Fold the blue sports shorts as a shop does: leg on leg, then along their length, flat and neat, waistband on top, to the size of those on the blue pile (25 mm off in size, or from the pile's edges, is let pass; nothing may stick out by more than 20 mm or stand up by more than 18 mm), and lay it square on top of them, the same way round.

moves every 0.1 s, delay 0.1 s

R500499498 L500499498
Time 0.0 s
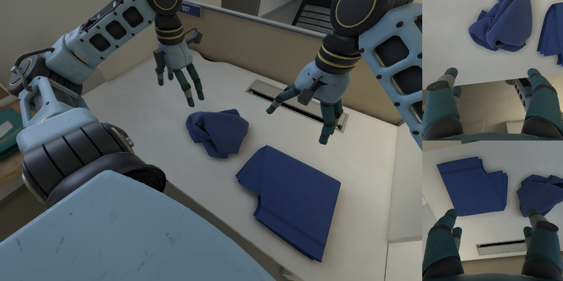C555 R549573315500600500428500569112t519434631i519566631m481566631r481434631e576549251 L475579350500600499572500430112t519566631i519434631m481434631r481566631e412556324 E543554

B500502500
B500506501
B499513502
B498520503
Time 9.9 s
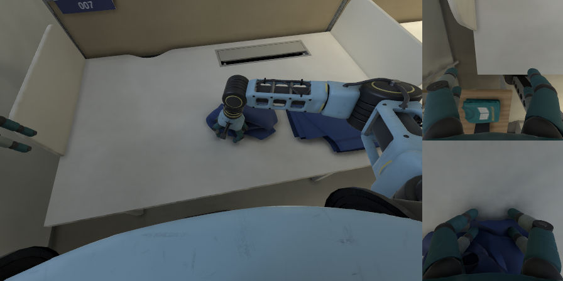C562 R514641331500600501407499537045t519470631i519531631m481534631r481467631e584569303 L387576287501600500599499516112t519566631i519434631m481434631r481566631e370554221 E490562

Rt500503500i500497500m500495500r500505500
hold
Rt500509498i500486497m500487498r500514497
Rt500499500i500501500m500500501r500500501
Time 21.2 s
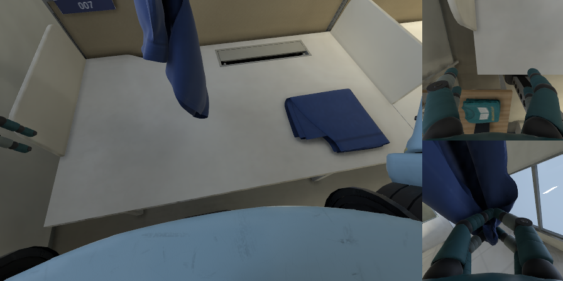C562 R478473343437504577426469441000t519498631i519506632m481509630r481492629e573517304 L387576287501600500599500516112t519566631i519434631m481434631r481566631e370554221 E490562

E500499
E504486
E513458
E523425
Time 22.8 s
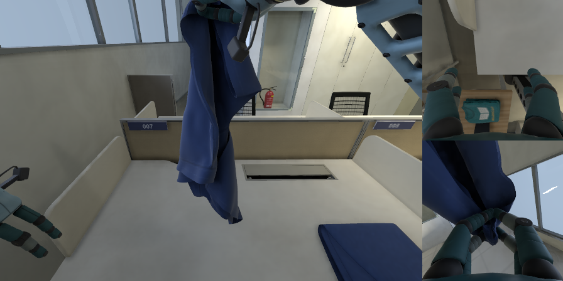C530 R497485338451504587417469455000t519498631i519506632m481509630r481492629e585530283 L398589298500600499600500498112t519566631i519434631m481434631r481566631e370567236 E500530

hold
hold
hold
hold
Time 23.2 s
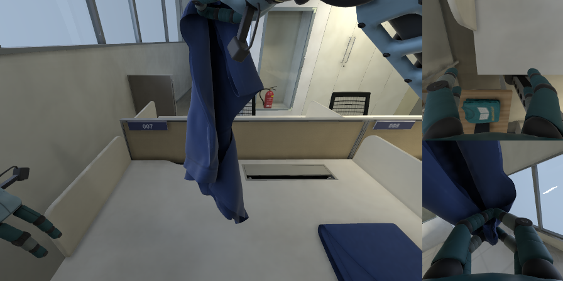C530 R497485338451504587417469455000t519498631i519506632m481509630r481492629e585530283 L398589298500600499600500498112t519566631i519434631m481434631r481566631e370567236 E500530

hold
hold
hold
hold
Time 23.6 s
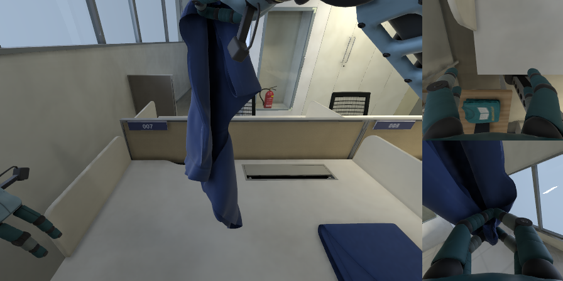C530 R497485338451504587417469455000t519498631i519506632m481509630r481492629e585530283 L398589298500600499600500498112t519566631i519434631m481434631r481566631e370567236 E500530

hold
hold
hold
hold
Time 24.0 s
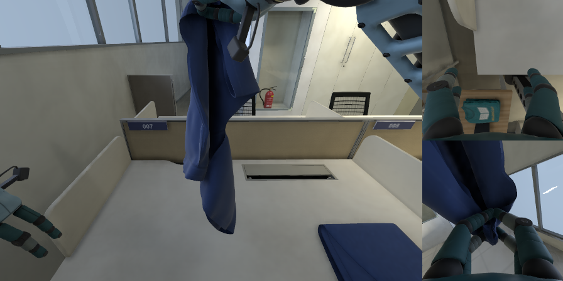C530 R497485338451504587417469455000t519498631i519506632m481509630r481492629e585530283 L398589298500600499600500498112t519566631i519434631m481434631r481566631e370567236 E500530

hold
hold
hold
hold
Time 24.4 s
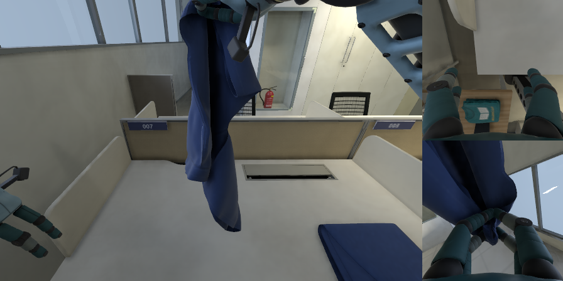C530 R497485338451504587417469455000t519498631i519506632m481509630r481492629e585530283 L398589298500600499600500498112t519566631i519434631m481434631r481566631e370567236 E500530

hold
hold
hold
hold
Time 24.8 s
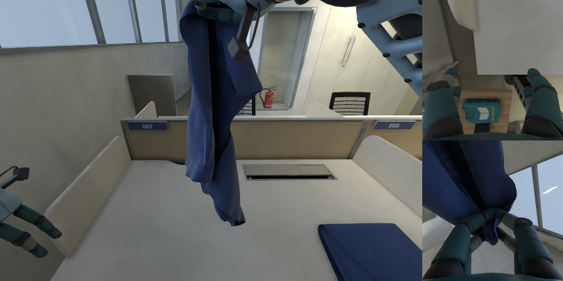C530 R497485338451504587417469455000t519498631i519506632m481509630r481492629e585530283 L398589298500600499600500498112t519566631i519434631m481434631r481566631e370567236 E500530

hold
hold
hold
hold
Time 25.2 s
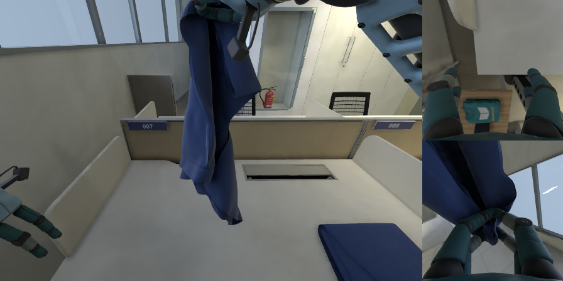C530 R497485338451504587417469455000t519498631i519506632m481509630r481492629e585530283 L398589298500600499600500498112t519566631i519434631m481434631r481566631e370567236 E500530

hold
hold
hold
hold
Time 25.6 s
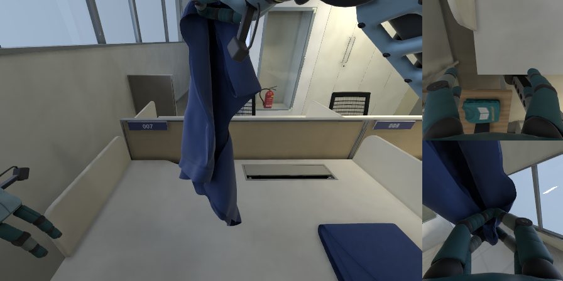C530 R497485338451504587417469455000t519498631i519506632m481509630r481492629e585530283 L398589298500600499600500498112t519566631i519434631m481434631r481566631e370567236 E500530

hold
hold
hold
hold
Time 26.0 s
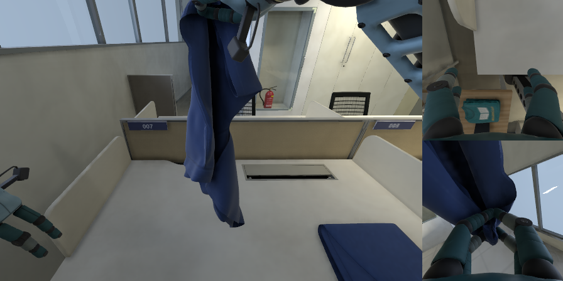C530 R497485338451504587417469455000t519498631i519506632m481509630r481492629e585530283 L398589298500600499600500498112t519566631i519434631m481434631r481566631e370567236 E500530

hold
hold
hold
hold
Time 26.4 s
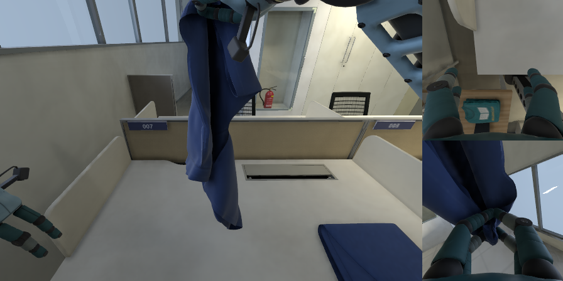C530 R497485338451504587417469455000t519498631i519506632m481509630r481492629e585530283 L398589298500600499600500498112t519566631i519434631m481434631r481566631e370567236 E500530

hold
hold
hold
hold
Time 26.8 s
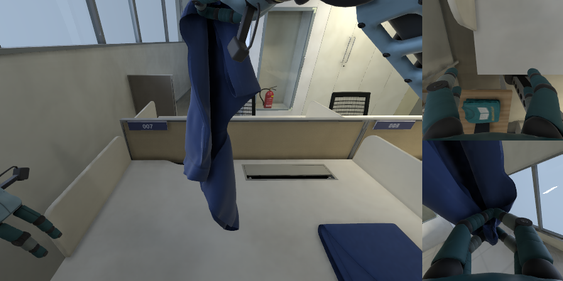C530 R497485338451504587417469455000t519498631i519506632m481509630r481492629e585530283 L398589298500600499600500498112t519566631i519434631m481434631r481566631e370567236 E500530

hold
hold
hold
hold
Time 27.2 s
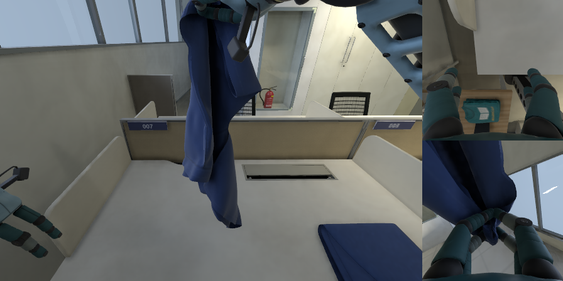C530 R497485338451504587417469455000t519498631i519506632m481509630r481492629e585530283 L398589298500600500600500498112t519566631i519434631m481434631r481566631e370567236 E500530

hold
hold
hold
hold
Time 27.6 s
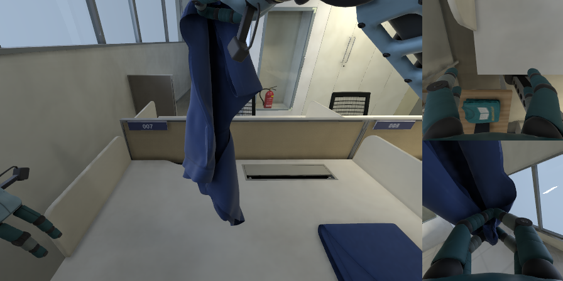C530 R497485338451504587417469455000t519498631i519506632m481509630r481492629e585530283 L398589298500600499600500498112t519566631i519434631m481434631r481566631e370567236 E500530

hold
hold
hold
hold
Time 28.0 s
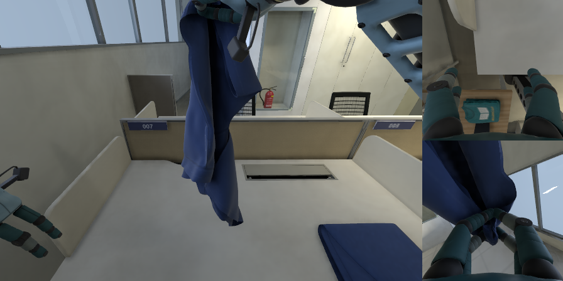C530 R497485338451504587417469455000t519498631i519506632m481509630r481492629e585530283 L398589298500600499600500498112t519566631i519434631m481434631r481566631e370567236 E500530

hold
hold
hold
hold
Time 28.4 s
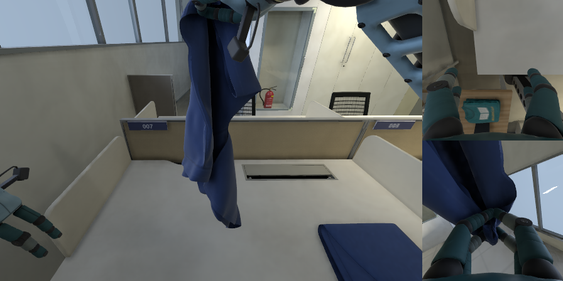C530 R497485338451504587417469455000t519498631i519506632m481509630r481492629e585530283 L398589298500600499600500498112t519566631i519434631m481434631r481566631e370567236 E500530

hold
hold
hold
hold
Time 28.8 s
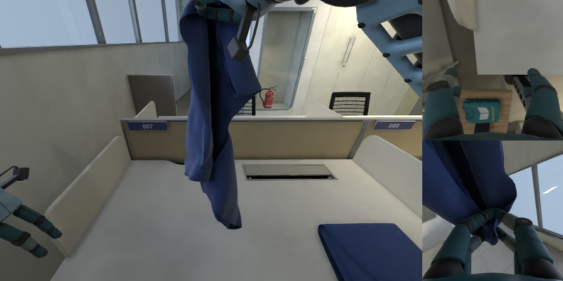C530 R497485338451504587417469455000t519498631i519506632m481509630r481492629e585530283 L398589298500600499600500498112t519566631i519434631m481434631r481566631e370567236 E500530

hold
hold
hold
hold
hold
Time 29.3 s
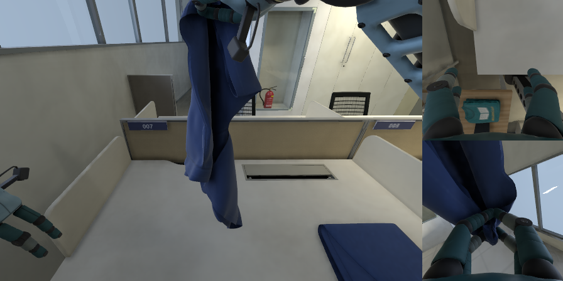C530 R497485338451504587417469455000t519498631i519506632m481509630r481492629e585530283 L398589298500600499600500498112t519566631i519434631m481434631r481566631e370567236 E500530

hold
hold
hold
hold
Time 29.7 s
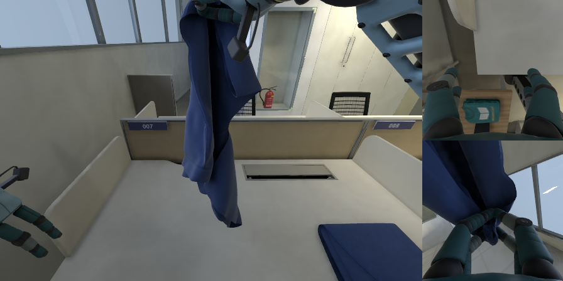C530 R497485338451504587417469455000t519498631i519506632m481509630r481492629e585530283 L398589298500600499600500498112t519566631i519434631m481434631r481566631e370567236 E500530

hold
hold
hold
hold
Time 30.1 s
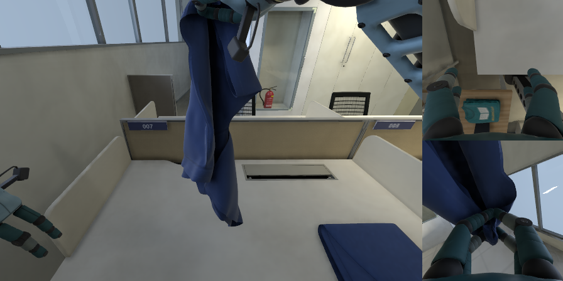C530 R497485338451504587417469455000t519498631i519506632m481509630r481492629e585530283 L398589298500600499600500498112t519566631i519434631m481434631r481566631e370567236 E500530

hold
hold
hold
hold
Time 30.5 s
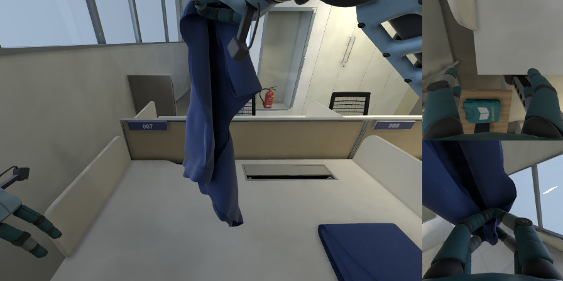C530 R497485338451504587417469455000t519498631i519506632m481509630r481492629e585530283 L398589298500600499600500498112t519566631i519434631m481434631r481566631e370567236 E500530

hold
hold
hold
hold
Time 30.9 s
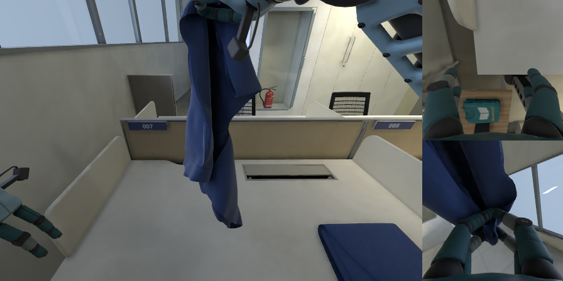C530 R497485338451504587417469455000t519498631i519506632m481509630r481492629e585530283 L398589298500600499600500498112t519566631i519434631m481434631r481566631e370567236 E500530

hold
hold
hold
hold
hold
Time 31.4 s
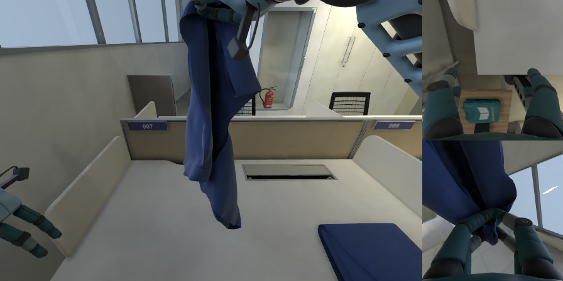C530 R497485338451504587417469455000t519498631i519506632m481509630r481492629e585530283 L398589298500600499600500498112t519566631i519434631m481434631r481566631e370567236 E500530

hold
Re502499500 Le500498500
R502500498e503497500 Le500497499
Re504496501 L501500499e501497499
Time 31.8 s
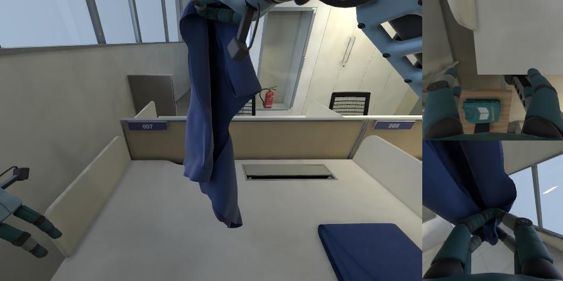C530 R497485338451504587417469455000t519498631i519506632m481509630r481492629e585530283 L398589298500600499600500498112t519566631i519434631m481434631r481566631e370567236 E500530

Re504495501 Le501496498
Re504494501 Le501496498
Re505493501 L501500498e502495497
Re506491501 Le502494497
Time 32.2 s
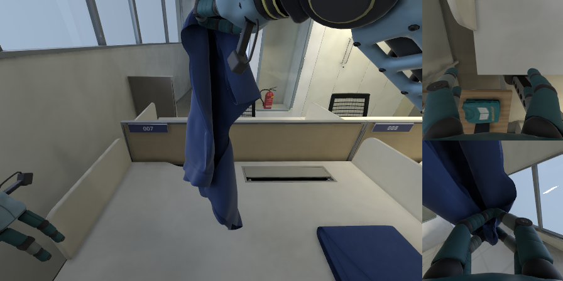C530 R497489338451504587417469455000t519498631i519506632m481509630r481492629e586532283 L398593298501600499600499499112t519566631i519434631m481434631r481566631e370570235 E500530

Re507490501 Le502493496
Re507489501 Le503492496
Re507489502 Le503490495
Re507488501 Le503489495
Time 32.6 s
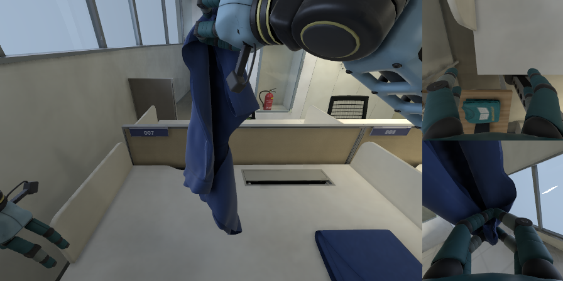C530 R497496337451503587417469455000t519498631i519506632m481509630r481492629e588536283 L398600298501600499600499498112t519566631i519434631m481434631r481566631e371575234 E500530

Re507488501 Le503488495
Re507488501 Le503487494
Re507487501 Le504485494
Re507486501 Le504483493
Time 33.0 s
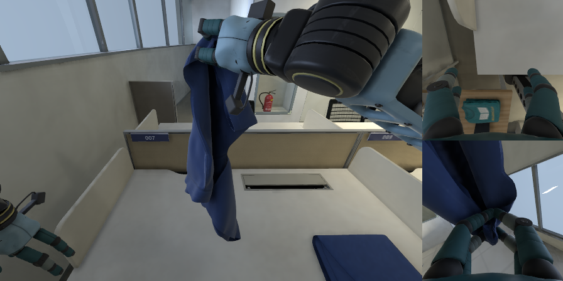C530 R498504337451503587417469455000t519498631i519506632m481509630r481492629e591540283 L398608298501600499600499498112t519566631i519434631m481434631r481566631e372580232 E500530

Re507486500 Le504482493
Re506486500 Le503481493
Re506487500 Le503481494
Re505487500 Le503480495
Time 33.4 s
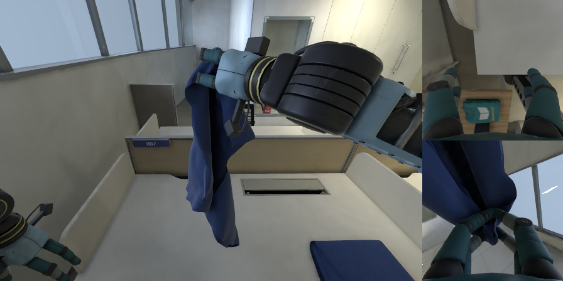C530 R498514338451503587417469455000t519498631i519506632m481509630r481492629e593545283 L398618298501600499600499498112t519566631i519434631m481434631r481566631e373584229 E500530

Re505487500 L501499499e503479495
Re505486499 Le503478495
Re505486499 Le503477495
Re505486499 Le502477496
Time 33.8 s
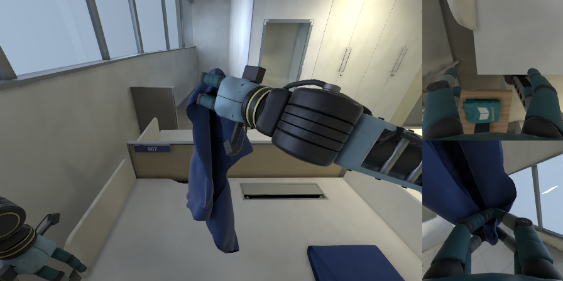C530 R497523338451503587417469455000t519498631i519506632m481509630r481492629e595550283 L398627298501600499600499499112t519566631i519434631m481434631r481566631e374586227 E500530

Re504487499 Le502478496
Re504488499 Le502478497
Re503487499 Le502478498
Re503488499 Le502479498
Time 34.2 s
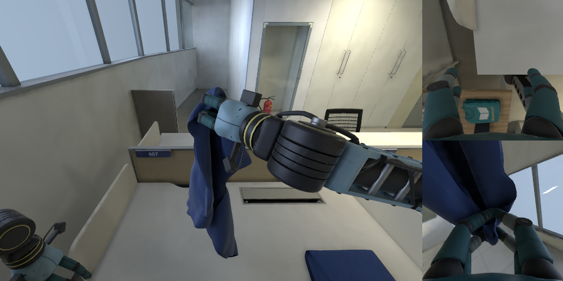C530 R498532338451504587417469455000t519498631i519506632m481509630r481492629e597554283 L398636298501600499600499499112t519566631i519434631m481434631r481566631e375588226 E500530

Re502490499 L501498498e502482499
R501498498e502492499 Le502485499
Re501495500
hold
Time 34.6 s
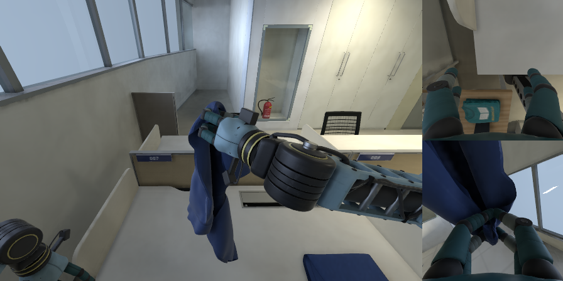C530 R497540337451504587417469455000t519498631i519506632m481509630r481492629e598558282 L398643298501600499600499499112t519566631i519434631m481434631r481566631e375589225 E500530

Re501495499 Le500493501
hold
hold
hold
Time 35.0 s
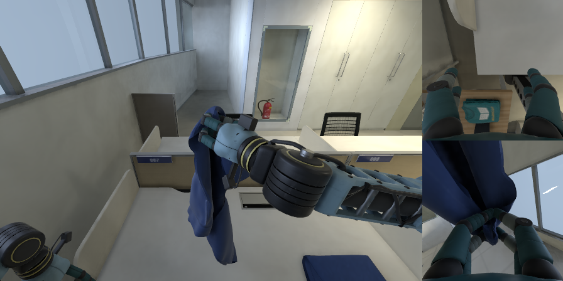C530 R497542337451504587417469455000t519498631i519506632m481509630r481492629e598559282 L398646298501600499600499499112t519566631i519434631m481434631r481566631e376589225 E500530

hold
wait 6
L515498503507503499500
L529498508513506499500
L540497511519508498500
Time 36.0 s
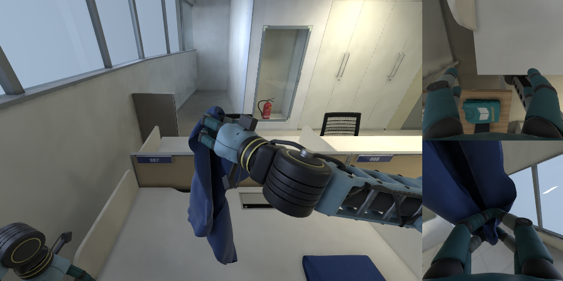C530 R497542337451504587417469455000t519498631i519506632m481509630r481492629e598559282 L399645298501600501600499498112t519566631i519434631m481434631r481566631e376589225 E500530

L544497512520508497500
L545497512521509497500
L545497513521509497500
L545498513522509497500e510511491
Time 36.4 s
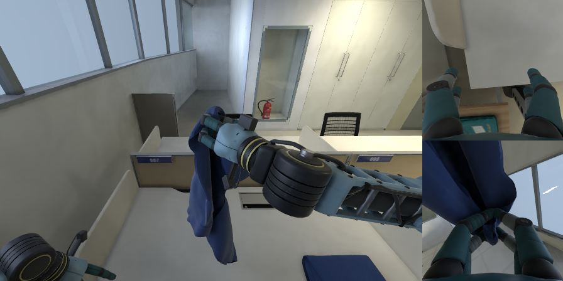C530 R497542337451504587417469455000t519498631i519506632m481509630r481492629e598559282 L412645303504598521599498489112t519566631i519434631m481434631r481566631e378593222 E500530

L545498513521509497500
L546498512521509497500
L547498511521508496500
L548497510522507495500
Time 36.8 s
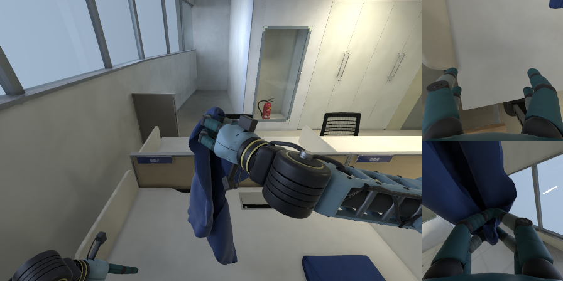C530 R497542338451504587417469455000t519498631i519506632m481509630r481492629e598559282 L427645308510590543598499478112t519566631i519434631m481434631r481566631e382598219 E500530

L549496508522506494500
R501498498501500500500 L550496506521505494500
L551496505521504494500e530525486
L552496504521504493500
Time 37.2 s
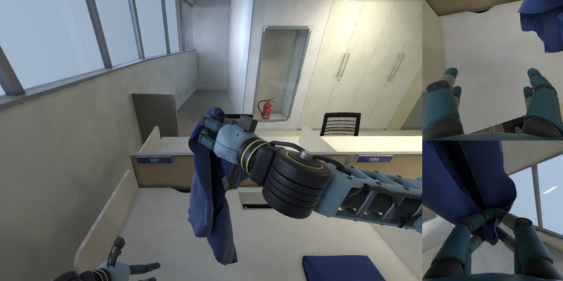C530 R497542338451504587417469455000t519498631i519506632m481509630r481492629e598559282 L443644312518577561596500472112t519566631i519434631m481434631r481566631e389606215 E500530

L552496504521504493500
L552496504520504493500
L552496503520503493500
L552496503520503493500e546519484
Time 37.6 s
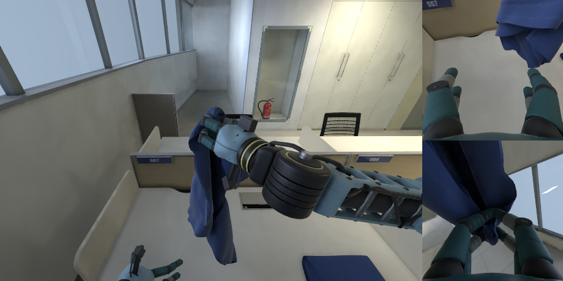C530 R497542338451503587416469455000t519498631i519506632m481509630r481492629e598559282 L460643314526559576595500468112t519566631i519434631m481434631r481566631e400614210 E500530

L550496502520503494500e545515485
L536497501514503496500e532509491
L521498500e518505495
L507500499503501499500e506501498
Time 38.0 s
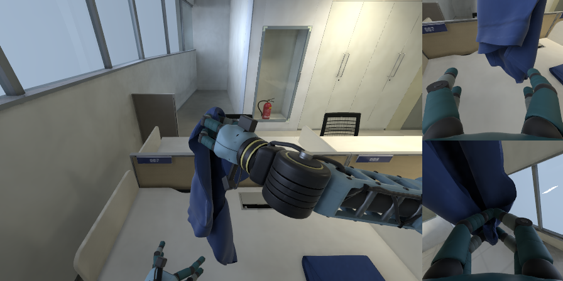C530 R497542338451503587417469455000t519498631i519506632m481509630r481492629e598559282 L475641316532540586594500465112t519566631i519434631m481434631r481566631e414619205 E500530

Le501501500
hold
hold
hold
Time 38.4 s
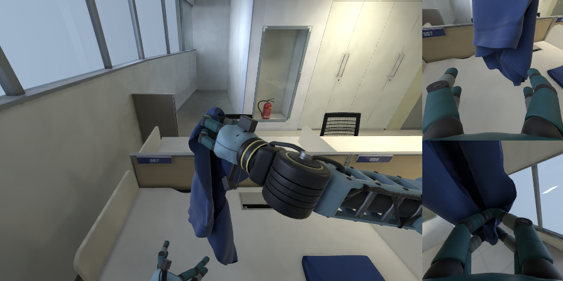C530 R497542338451503587417469455000t519498631i519506632m481509630r481492629e598559282 L477641316533538587594501465112t519566631i519434631m481434631r481566631e416620204 E500530

hold
E500501
L500499499 E500515
E500541
E500571
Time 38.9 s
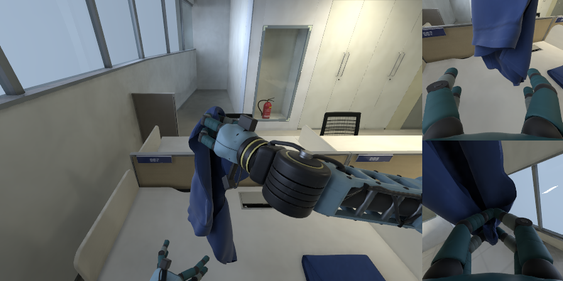C531 R497542338451503587417469455000t519498631i519506632m481509630r481492629e598559282 L477641316533538587594500465112t519566631i519434631m481434631r481566631e416619205 E500531

E500589
E500585
E500560
hold
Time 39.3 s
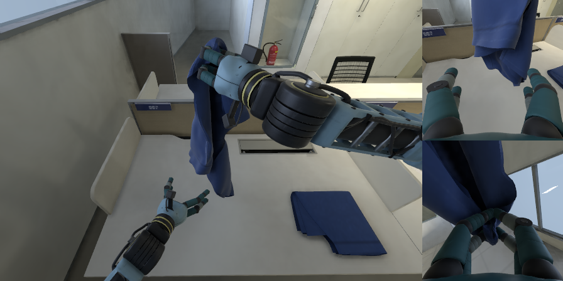C549 R497535341451503587417469455000t519498631i519506632m481509630r481492629e598551285 L477633319533538587594500465112t519566631i519434631m481434631r481566631e416612208 E500549

hold
hold
hold
hold
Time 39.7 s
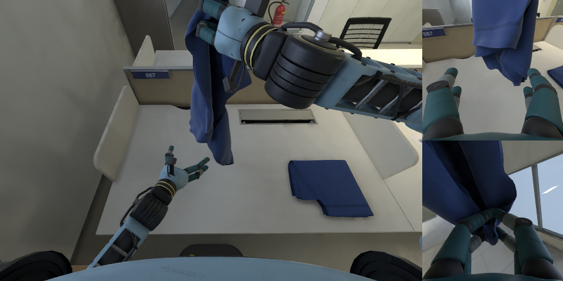C555 R497532342451503587417469455000t519498631i519506632m481509630r481492629e598549287 L477631321533538587594500465112t519566631i519434631m481434631r481566631e416610209 E500555

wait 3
Le487499509
Le473497520
Le462494531
Le458491538
L500498498501499500500t500493500i500507500m500507500r500493500e465491537
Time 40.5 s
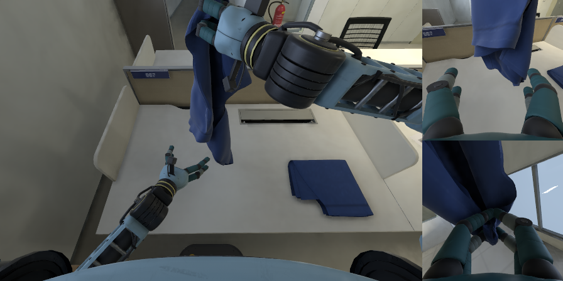C555 R497532342451503587417469455000t519498631i519506632m481509630r481492629e598549287 L478631321533538587594500465112t519566631i519434631m481434631r481566631e410609214 E500555

L506492496503493499500t500488500i500512500m500512500r500488500e492500518
L512484494506487499500t500488500i500512500m500512500r500488500
L518478492508482499500t500497500i500506501m500506501r500494501
R502499497 L519475491508480499500t500485501i500523501m500523501r500477501
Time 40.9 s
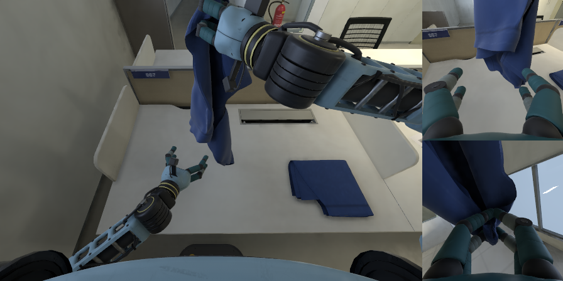C555 R497532342451503587416469455000t519498631i519506632m481509630r481492629e598549287 L479629320527535590596501471095t519555631i519444631m481444631r481556631e406608221 E500555

L519475492509479499500t500494501i500508501m500508501r500492501
L519475494509479499500t500484500i500523499m500523499r500477499
L519475497508479499500t500506499i500491498m500491498r500509498
L520475500508479499500
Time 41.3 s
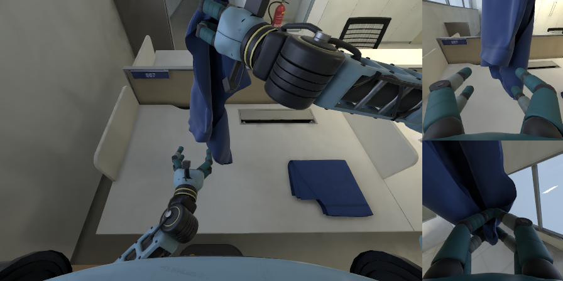C555 R497532343451503587417469455000t519498631i519506632m481509630r481492629e598549287 L484621318506526596600501494069t519544632i519459633m481459633r481541633e424613215 E500555

L521475503507479500500
L521477505506480500500
L515483504504486500500
hold
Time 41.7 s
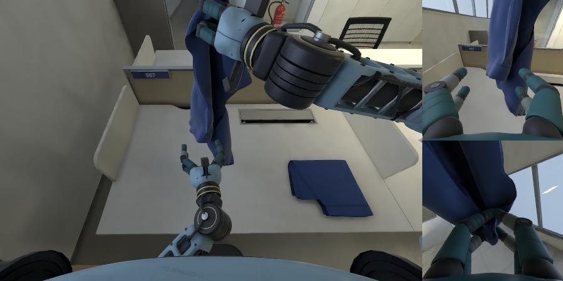C555 R497532343451503587417469455000t519498631i519506632m481509630r481492629e598549287 L491613319482519597598501518086t519552631i519449631m481449631r481551631e443615216 E500555

hold
hold
hold
hold
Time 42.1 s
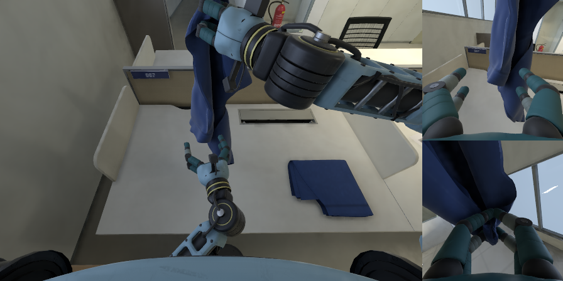C555 R497532342451503587417469455000t519498631i519506632m481509630r481492629e597549287 L492611319476517596597500524087t519552631i519448631m481448631r481552631e448615218 E500555

hold
hold
L499499498
hold
